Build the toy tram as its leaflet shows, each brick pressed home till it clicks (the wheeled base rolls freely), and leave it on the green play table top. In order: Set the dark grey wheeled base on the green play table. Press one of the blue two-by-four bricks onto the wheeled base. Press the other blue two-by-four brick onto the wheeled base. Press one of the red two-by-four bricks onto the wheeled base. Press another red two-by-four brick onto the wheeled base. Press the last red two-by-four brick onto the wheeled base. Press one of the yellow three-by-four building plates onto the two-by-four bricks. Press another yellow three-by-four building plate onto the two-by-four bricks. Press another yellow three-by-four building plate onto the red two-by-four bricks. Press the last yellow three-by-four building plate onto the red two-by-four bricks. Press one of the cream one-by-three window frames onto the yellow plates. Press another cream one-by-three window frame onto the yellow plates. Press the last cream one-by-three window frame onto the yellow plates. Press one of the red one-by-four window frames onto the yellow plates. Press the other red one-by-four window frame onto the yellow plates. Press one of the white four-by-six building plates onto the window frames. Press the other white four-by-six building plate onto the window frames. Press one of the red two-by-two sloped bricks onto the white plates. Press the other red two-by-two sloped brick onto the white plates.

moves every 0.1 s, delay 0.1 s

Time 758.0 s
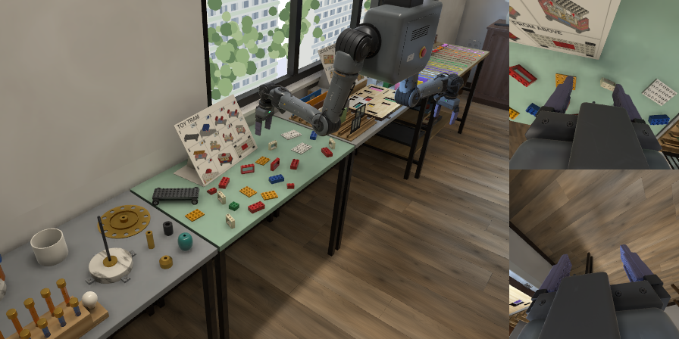C533 R751754762500600500550500413095e677699715 L505744705487599504561504579069e570698635

L523502481509534513500
L528506477503531505500
L533512471496528497500
L534515469491526494500
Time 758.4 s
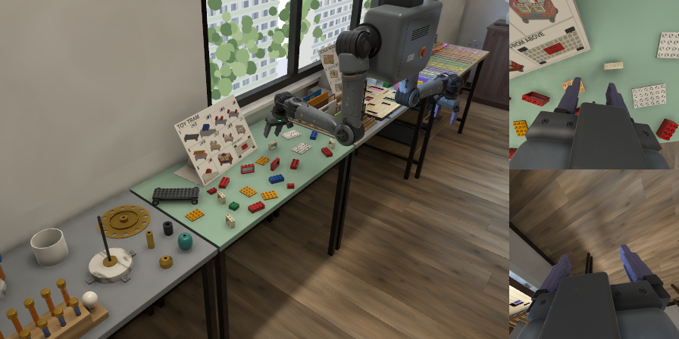C533 R752754761500600500550500413095e677699715 L516745696478594524591512540050e593698621

L535516467488525493500
L535516465487524494500
L534514467488524495500
L529512471489521497500
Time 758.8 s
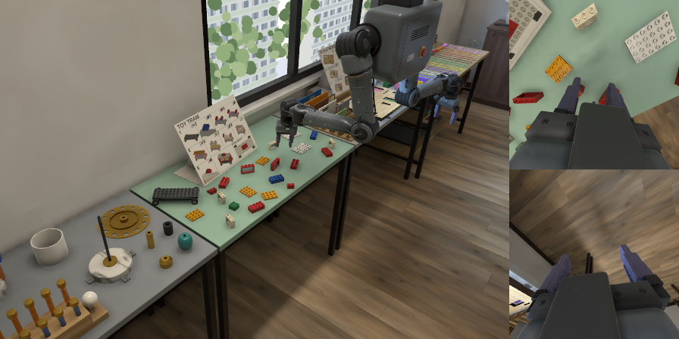C533 R751754762500600500550500413095e677699715 L531752682494599514600506501050e606696622

L522510477491516498500
L514507484494510499500
L508504492496506499500
L503501497
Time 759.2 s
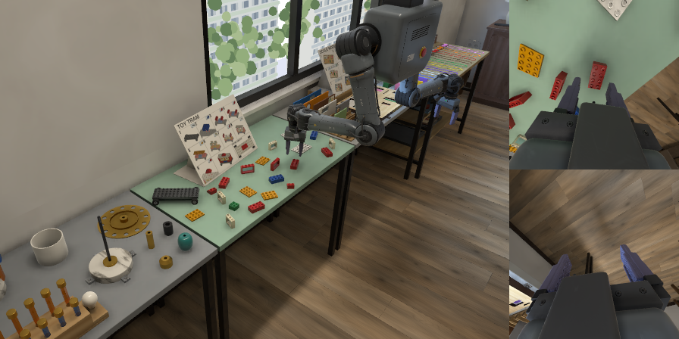C533 R751754762500600500550500413095e677699715 L541756671499600501597501475050e608694613

hold
L500500500
hold
L500502500
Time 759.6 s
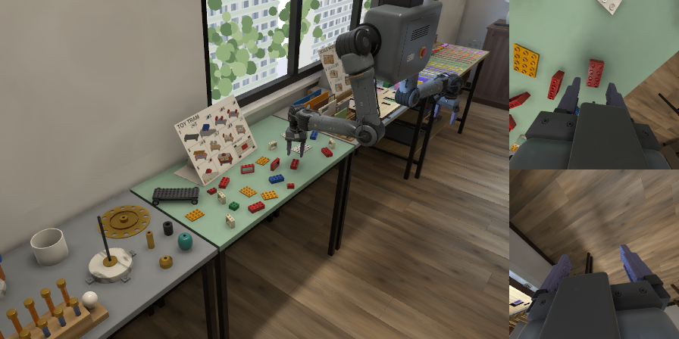C533 R751754762500600500550500413095e677699715 L542756671500600500596500473050e608694612

L500511500
L500522501
L500528500
L500528500
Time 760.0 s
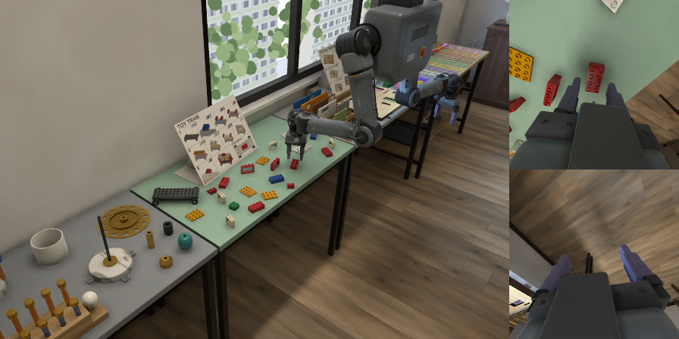C533 R751754762500600500550500413095e677699715 L542763671500600499596500473050e605694610

L500521500
L500512500
L500505500
hold
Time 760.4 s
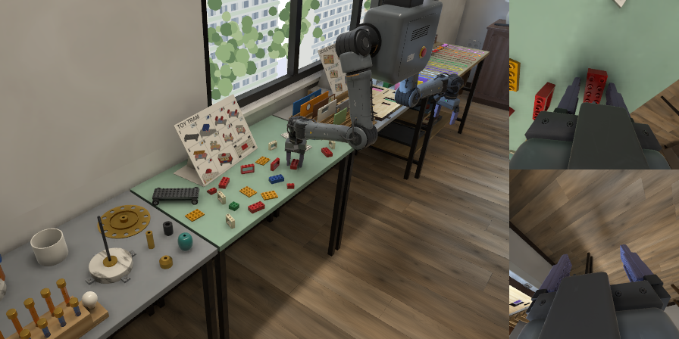C533 R751754762500600500550500413095e677699715 L542771671500600499596500473050e599695606

hold
L500500500500500500460
L501500500500500500460
L500500500500500500460
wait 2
L500500500500500500464
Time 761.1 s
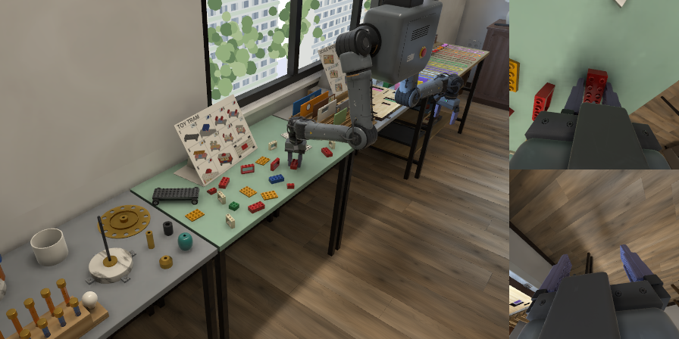C533 R751754762500600500550500413095e677699715 L542771671500600500596500473031e599695606

hold
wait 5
L499490502500499500500
L496482506500496500500
L487485515500491500500
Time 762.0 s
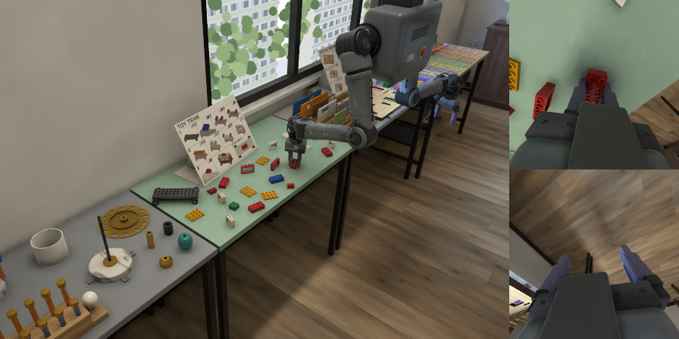C533 R751754762500600500550500413095e677699715 L542769671500600500596500473031e600695607

L477491524500485500500
L471495530500482500500
L470498533500480501500
L470500532500480501500
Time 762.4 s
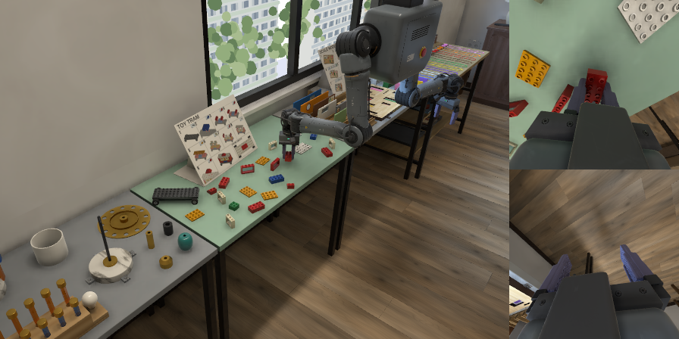C533 R751754762500600500550500413095e677699715 L533765680500600500600500493031e595698617

L471502530500481500500
L479509523500486500500
L488515514500491501500
L495514505
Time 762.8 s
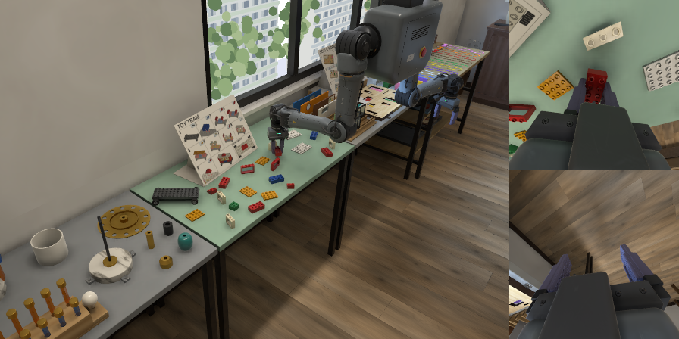C533 R751754762500600500550500413095e677699715 L521766693500600499598500521031e583699629

L498509501501499500500
L500504500
L501502500500500500500
hold
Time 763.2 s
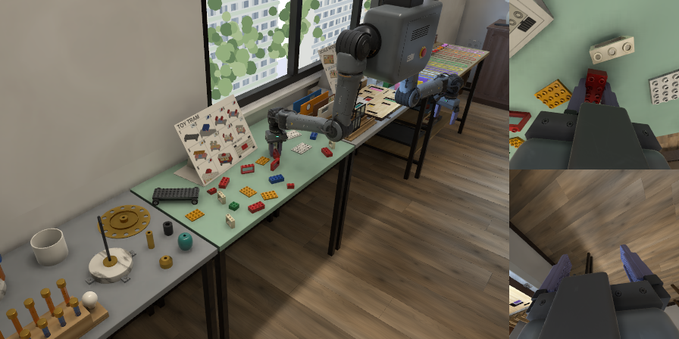C533 R751754762500600500550500413095e677699715 L520771695500600500597500524031e580699630

hold
L500499500500500500513
hold
L500500500
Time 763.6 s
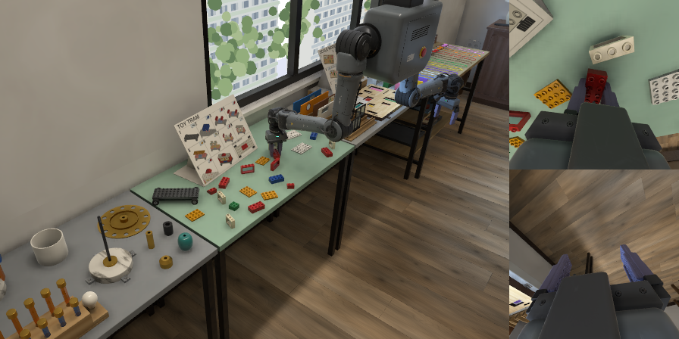C533 R751754762500600500550500413095e677699715 L520771694500600500597500525031e580699629

hold
hold
hold
L500499500
L500491500
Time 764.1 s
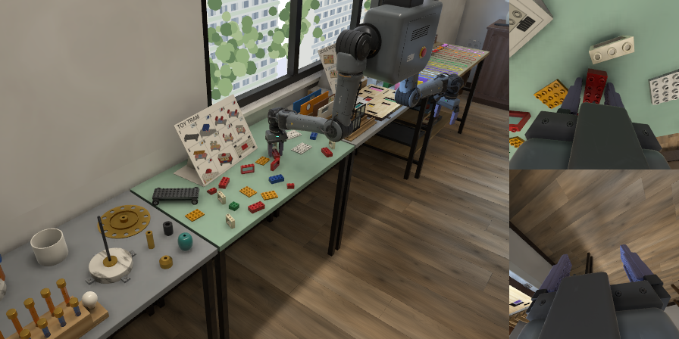C533 R751754762500600500550500413095e677699715 L520771694500600500597500525044e580699629

L500484500
L500481500
L500481500
L500485500
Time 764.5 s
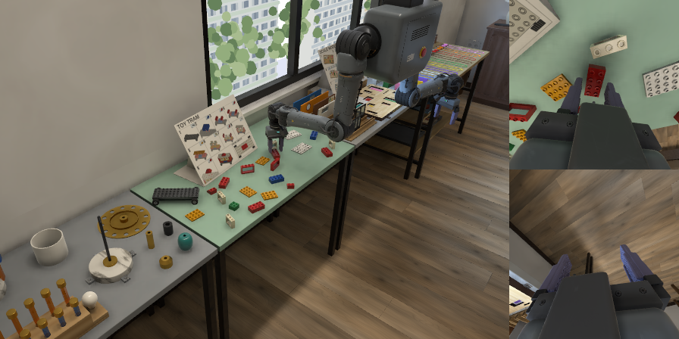C533 R751754762500600500550500413095e677699715 L520764694500600500597500525044e582699630

L500491500
hold
L500499500
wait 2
R500499500
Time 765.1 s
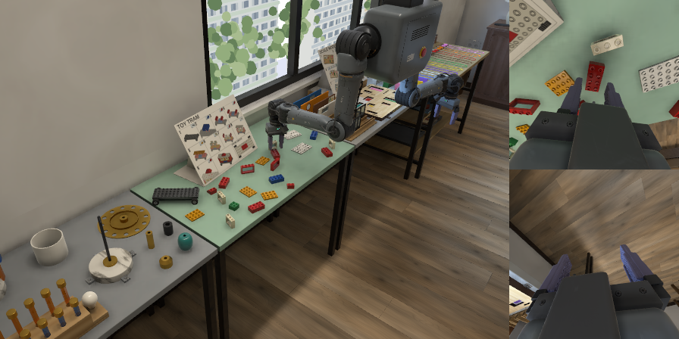C533 R751754762500600500550500413095e677699715 L520760694500600500597500525044e583699630

R500494500e500495499 L500495500e500495501
R500487500e500487500 L500487500e500487501
R500481500e500481500 L500480500e500481500
R500480500e500479500 L500479500e500479500
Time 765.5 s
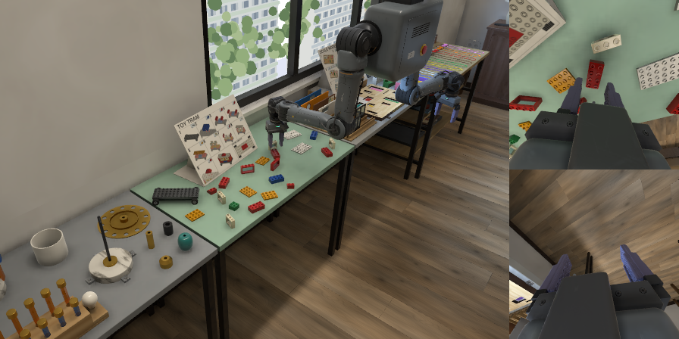C533 R751750762500600500550500413095e677696714 L520756694500600500597500525044e583696630

R500483500e499481501 L500484500e500481500
R500491500e499489501 L500492500e500489500
hold
hold
